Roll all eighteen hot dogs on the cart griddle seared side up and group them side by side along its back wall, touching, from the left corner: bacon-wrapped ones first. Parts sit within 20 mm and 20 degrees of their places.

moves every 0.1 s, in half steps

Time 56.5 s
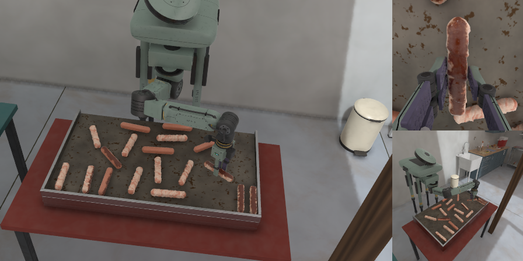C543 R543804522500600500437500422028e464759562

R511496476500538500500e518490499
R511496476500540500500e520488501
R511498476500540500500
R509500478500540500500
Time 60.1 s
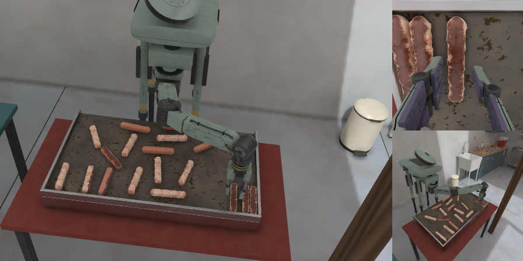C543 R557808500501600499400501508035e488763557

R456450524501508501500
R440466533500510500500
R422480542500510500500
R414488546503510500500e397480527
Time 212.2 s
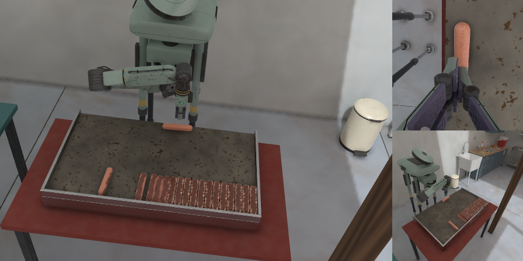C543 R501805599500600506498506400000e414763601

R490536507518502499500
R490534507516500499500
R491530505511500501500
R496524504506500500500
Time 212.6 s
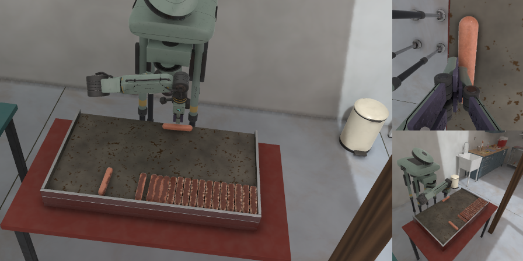C543 R499811600500599517497517401000e412770601

R499520501503500500500
R499514496
R501506489
R500506473
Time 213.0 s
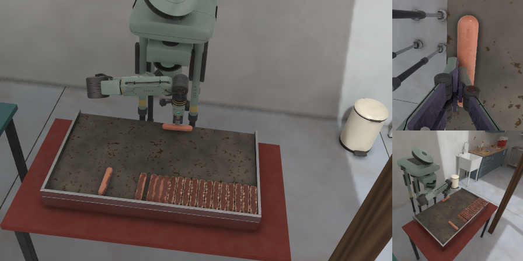C543 R499813599500598518498518402000e411772600

R499506457e505502493
R499508455
R499508457
R500498476
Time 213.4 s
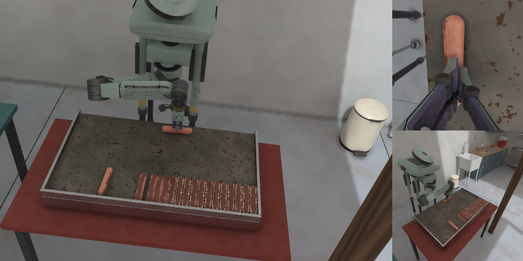C543 R499814590500598518498518402000e412773598

R500486494
R502486520
R501496534
R502508528
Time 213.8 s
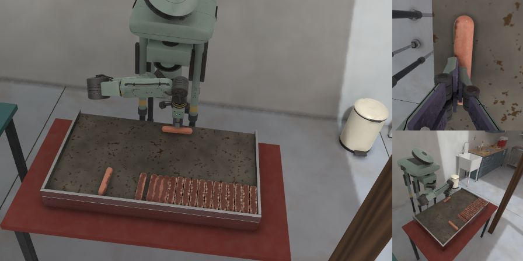C543 R499812595500599517498517402000e412772599

R501514510
R500512497
R499506490
R498504474e501498499
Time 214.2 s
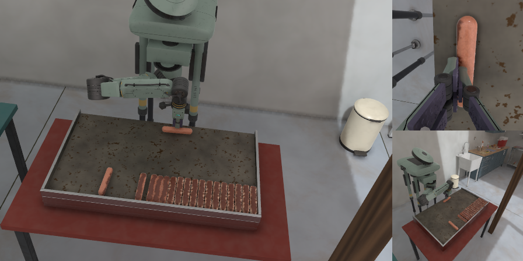C543 R499813594500599517498517402000e412773599

R499506460e504480504
R499508455e505468509
R499506457e504478504
R500498473
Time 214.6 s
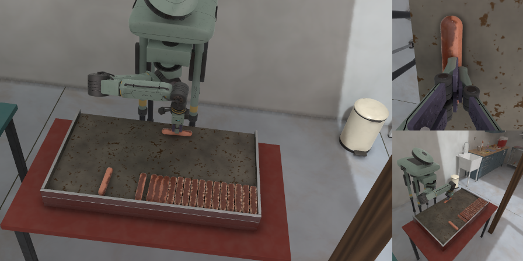C543 R499814585500598518498518402000e413768600

R500484492497500500538
R497474506490500501500
R494474511482502501500
R494474514476500500500
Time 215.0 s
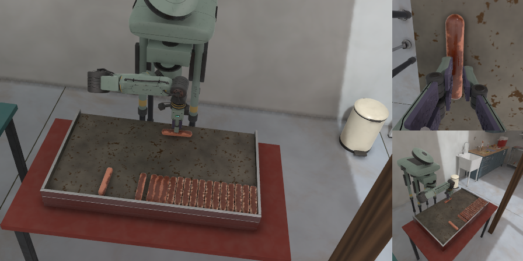C543 R498809586500600509497509400018e412766602

R495476515476500500500
R497486508
R499496501496500501500
hold
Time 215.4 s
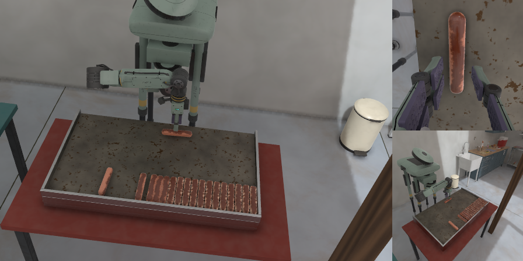C543 R498806588500600500497500400038e411764605

R500500500
R501502501
R506516500
R508532500e499504496
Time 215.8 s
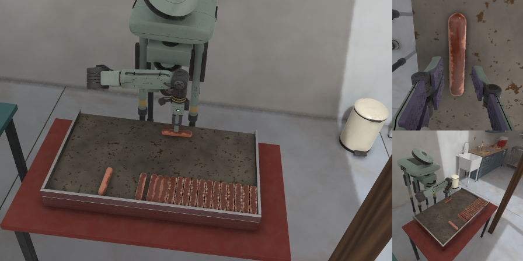C543 R498807588499600500497500400038e411764605

R506542500
R503542500499500499484
R500534500
R500524500
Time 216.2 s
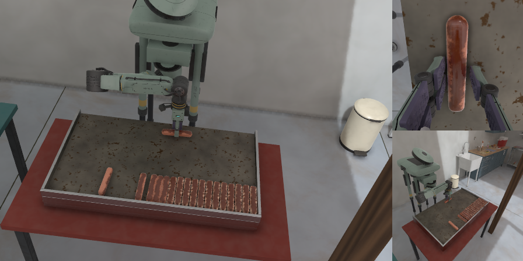C543 R499816588500600500497500400029e411767604

R500512500
hold
hold
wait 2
R500474500
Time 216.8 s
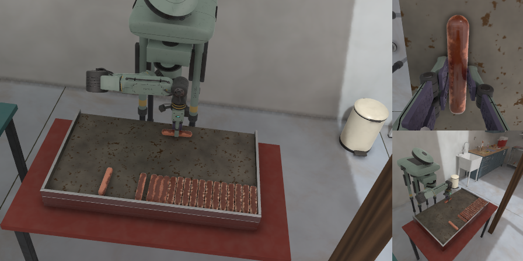C543 R499817588500600500497500400024e410767604

R499444499e507474507
R495438491500510500500
R489454483500520500500
R477472466500530500500
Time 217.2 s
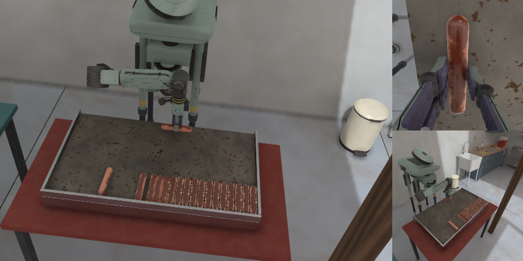C543 R498806586500600500491500400024e411762606

R470478452500536500500
R460486442500540500500e490490525
R456488434500542500500e493486525
R454492429500542500500e496488520
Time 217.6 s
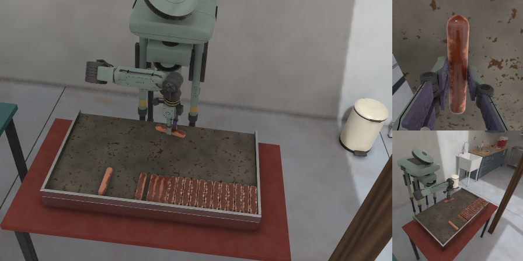C543 R490803575500600500464500407024e409760611

R454492429500540500500e499490511
R455494430499540501500e501490507
R456494432499540501500e503490503
R456498432499540501500e506490500
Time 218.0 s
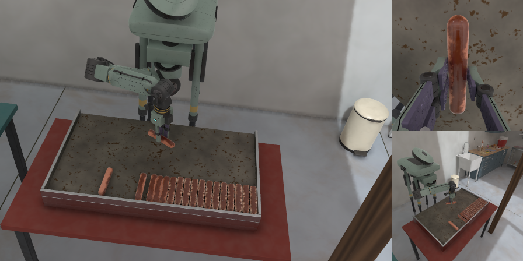C543 R481801561500600500439500421024e409758613

R455498430499540501500e507490496
R455500430499540501500e509492492
R454500429499540501500e510492488
R456502432500540500500e511494485
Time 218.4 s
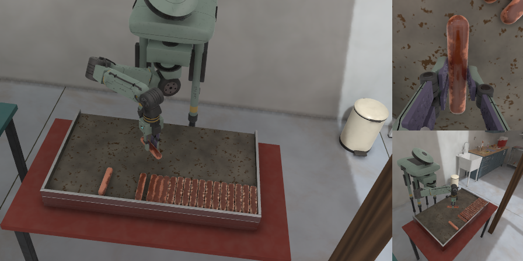C543 R471801546500600501419500442024e411757611

R456502432499540501500e511496482
R455504430499540501500e514498479
R456506429497540500500e515500475
R456508429497540500500e517502474
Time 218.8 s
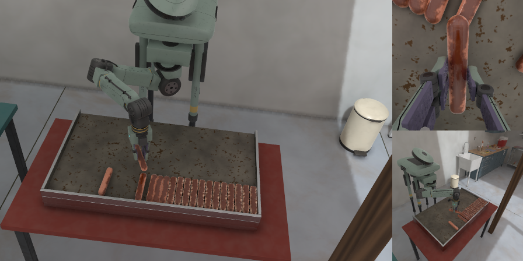C543 R462802531500600501405500467024e414756606

R458508433499540501500e518502470
R462510437499540501500e518504470
R466512445499540501500e517504474
R475516461499534501500
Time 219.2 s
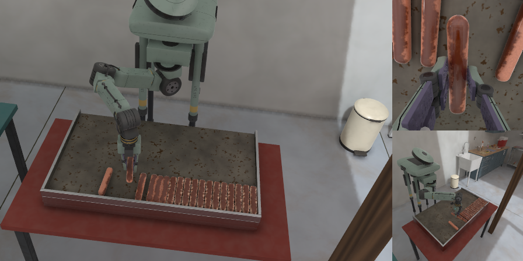C543 R454804518500600501400500496024e418757600

R484516474499526501500
R494510487499514499500
hold
R500500500
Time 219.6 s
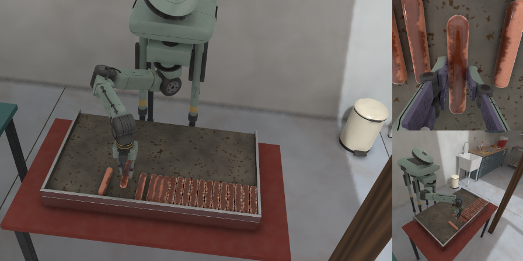C543 R452807515501600500400501508024e418759598

R500500500499500501500
hold
hold
R517510477
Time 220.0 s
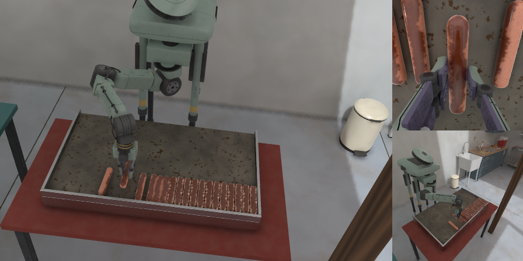C543 R452807515500600500400500508024e418758598

R532522455
R530542459e526518460
R516550480
R512538495
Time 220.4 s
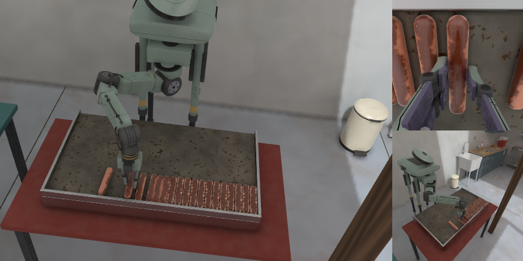C543 R457814508500600500400500508024e423762591

R519520497500498500500
R520508498
R516504499500500500512
hold
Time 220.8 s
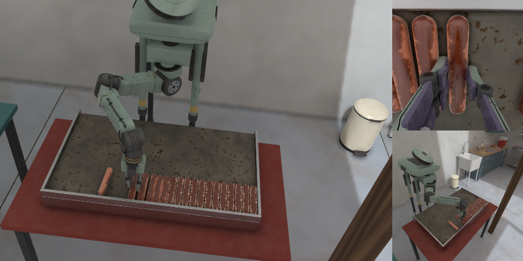C543 R460817507500600500400500508025e423763590

hold
hold
hold
hold
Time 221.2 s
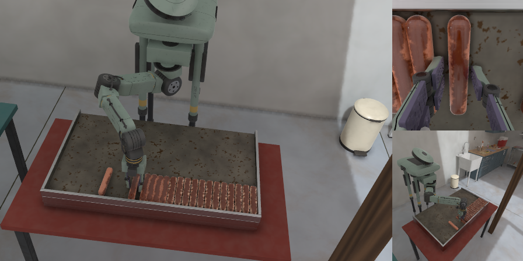C543 R460817507500600500400500508036e423764590

R499500501
R496496501
R496470501
R494442500500500500464e511472503
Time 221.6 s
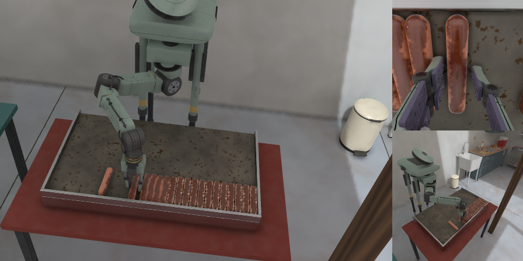C543 R460815508500600500400500508036e423763590

R484428501e513466505
R466434501500502500500e507472510
R436454501e494486517
R412472502500502500500e484496520
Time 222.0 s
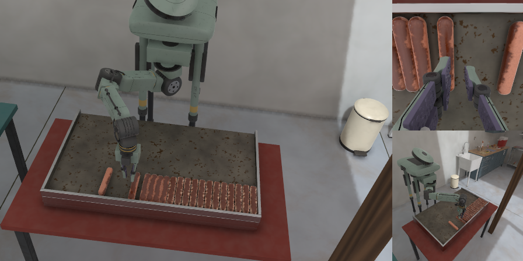C543 R453802508500600500400500509014e424758592

R398486504500502500500e478502520
R404494504500504500500e481504518
R425500504
R448504502
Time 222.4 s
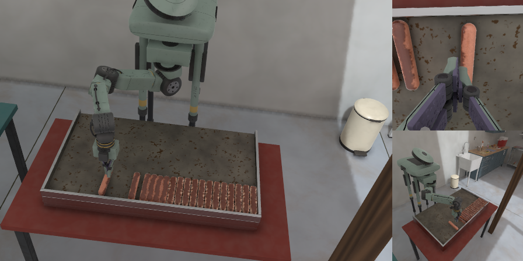C543 R434800509501600500401501511000e420758596

R474504502
hold
hold
hold
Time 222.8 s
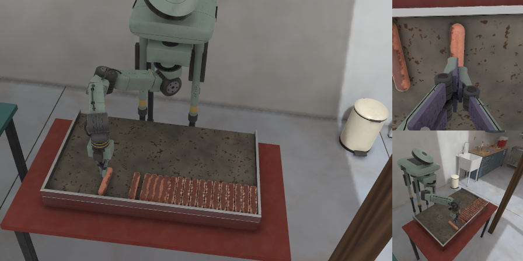C543 R431801509500600500401500511000e420759596

R504514502500500494500
R508530506499502487500
R509540510498502483500
R511538509497500481500
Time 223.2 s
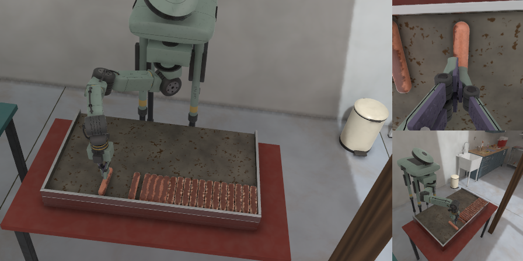C543 R432806510507600499401507511000e416763598

R511534509498500483500e477524516
R508530506499500487500
R504524504499500493500
R501522501
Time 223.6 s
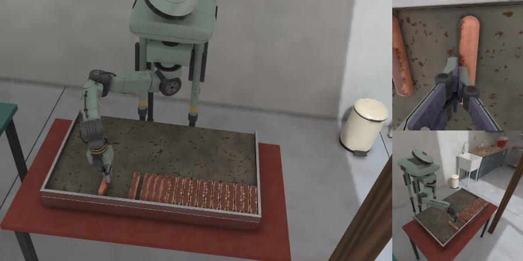C543 R434812511517599498402517511000e412768601

R497512500
R491506502
R476506503
R459506505
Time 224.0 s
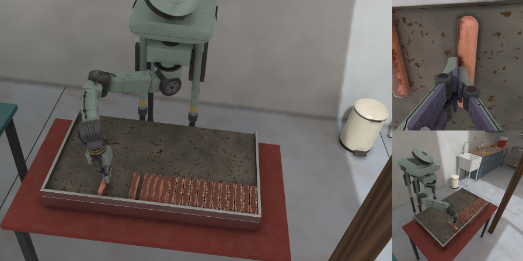C543 R432813511517599498402517511000e412768601

R453508505501500499500
R456510505e495502507
R473500503
R491484502500500503538
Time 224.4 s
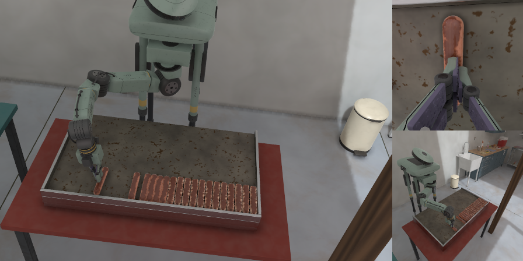C543 R424813512518598498402518511000e411769603

R504474502501500510500
R511472503502500520500
R515474502503500524500
R514478503503500524500
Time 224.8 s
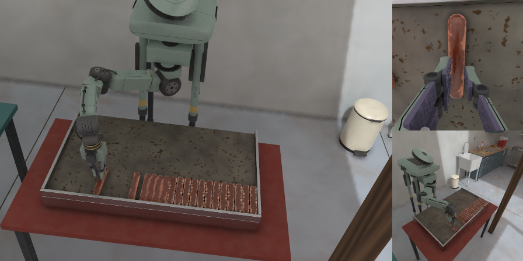C543 R426808513506600499401506511022e413764602

R508484503
hold
hold
R500502500500500500500
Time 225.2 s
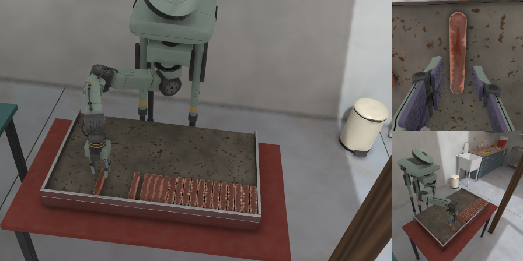C543 R426806513500600500401500511038e415761602

hold
R500502500
R500516494
R500532492
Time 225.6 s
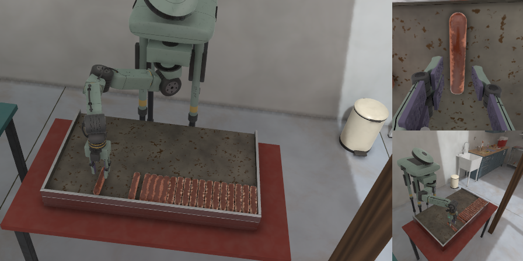C543 R427807513500600500401500511038e414762601

R500542494e494514497
R500542497500500500484e493512501
R500536500e493512504
R500526500
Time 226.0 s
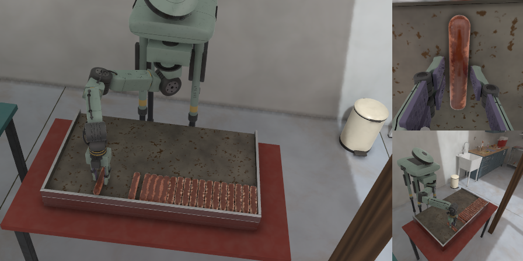C543 R427815512500600500401500511031e413765601

R500514500
hold
hold
R500474500
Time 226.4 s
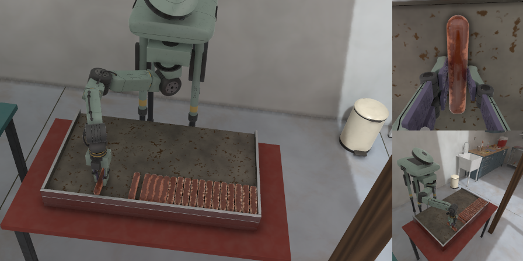C543 R427816512500600500401500511024e413765601

R506444500
R538432506500498500500e517464498
R572448513500496500500e517464501
R587480515e511478501
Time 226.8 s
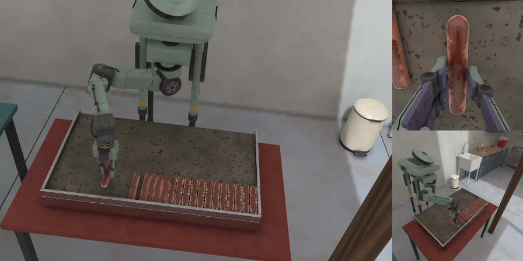C543 R436805514500600500400500509024e416760601

R583504514500496500500e507492496
R555510510
hold
hold
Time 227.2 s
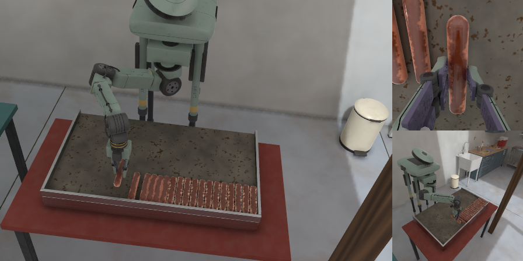C543 R445806515500600500400500508024e417758600

hold
R515512475
R529524455
R527542459
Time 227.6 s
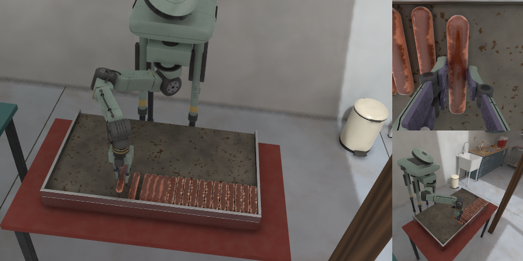C543 R449810510500600500400500508024e419761596

R516550480
R513540494e500514492
R520522498e503502494
R520508498
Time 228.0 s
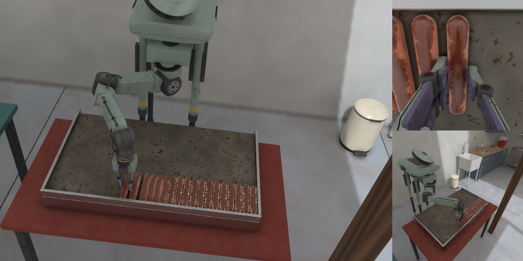C543 R452817508500600500400500508024e421764593

R516504499500500500512
hold
R503504500
hold
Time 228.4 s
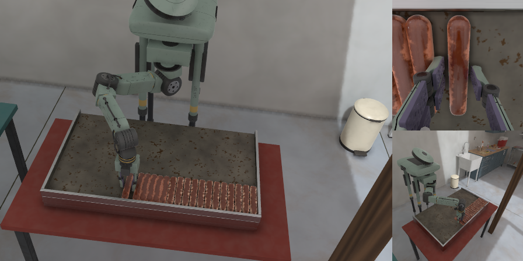C543 R454817508500600500400500508036e421764592

hold
R500500500
hold
hold
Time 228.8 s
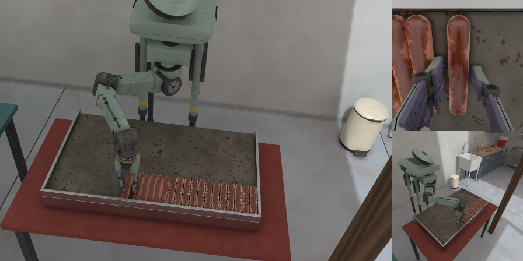C543 R454817508500600500400500508036e421764592

R497500500
R494496500
R494472500
R494450500
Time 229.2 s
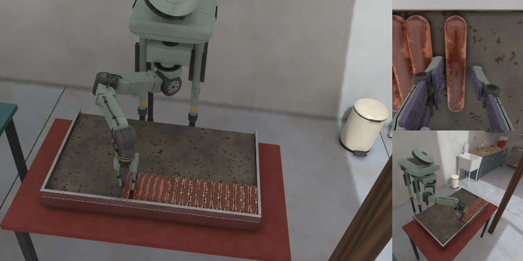C543 R453814508500600500400500508036e421763592

R479454503
R457476504e494488514
R446500503e486498518
R452516504e484508515
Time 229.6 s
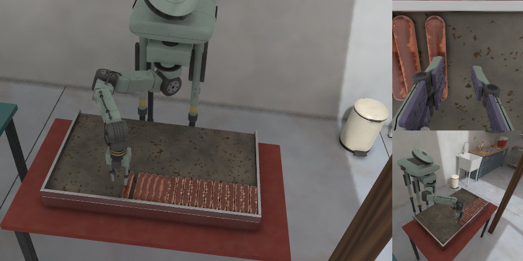C543 R445810509500600500400500508036e420761594

R470532503e484516509
R490542501e488516505
R510534499e496514498
R520518498e502508496
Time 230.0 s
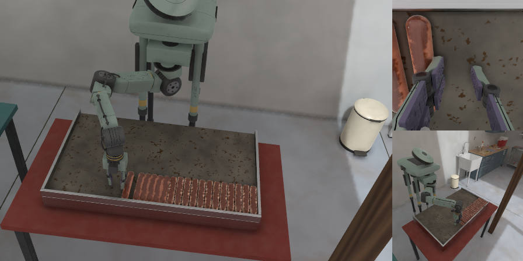C543 R443817509500600500400500508036e418764595

R523504498
R520502498
R516502499
R510502499
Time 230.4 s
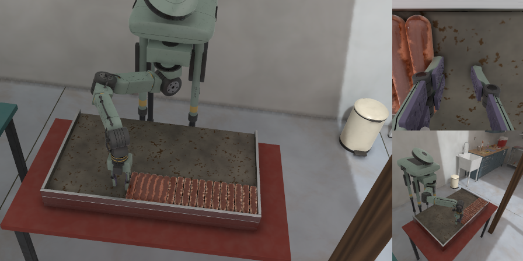C543 R447817509500600500400500508036e419764594

hold
hold
R500498500
hold
hold
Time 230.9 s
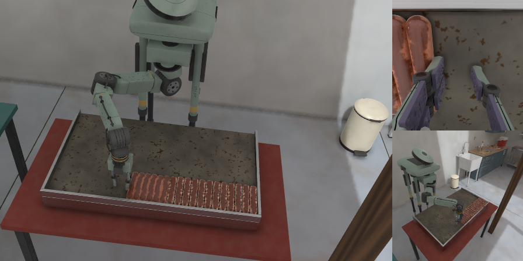C543 R447817508500600500400500508036e419764594

hold
R494500500
R490496501500498500500
R487468501
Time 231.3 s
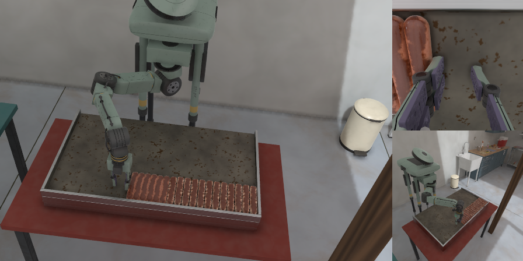C543 R447817508500600500400500508036e419764594

R493438504e510470505
R515440519
R538458536500500500540
R558470555500500500540
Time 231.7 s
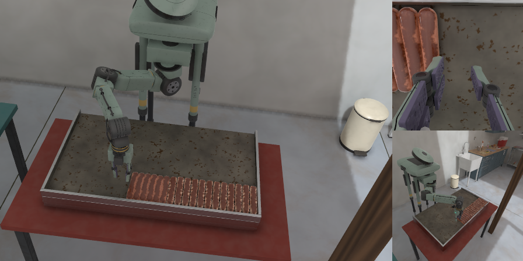C543 R449806512500600500400500507036e419759597

R573462568500500500540e486488526
R579460574500500500540
R582460574501500499540
R580460573501500499540
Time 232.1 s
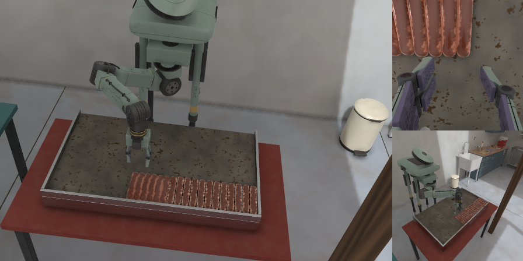C543 R464798527500600499400500507065e417755602

R580460576501500499540e501492504
R580460576501500499540e504494499
R580460573501500499537
R580458573
